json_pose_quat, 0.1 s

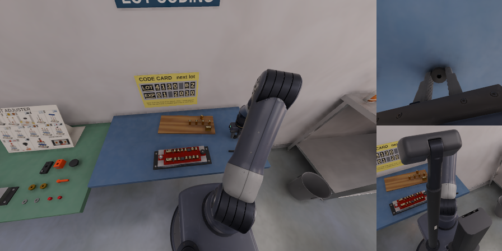R 462 -220 15, 0 0 -100, -10 -100 0, 27. Base. Head -6 50. Camera 17 144 713, 63 -7 -77, -11 -99 0
{"arm": {"position": [0.462, -0.220, 0.015], "rotation": [0.002, -0.999, 0.049, 0.001], "gripper": 0.027}, "base": [0.000, 0.000, 0.000], "head": [-0.109, 0.879]}

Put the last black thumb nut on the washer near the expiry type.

{"arm": {"position": [0.463, -0.220, 0.035], "gripper": 0.000}}
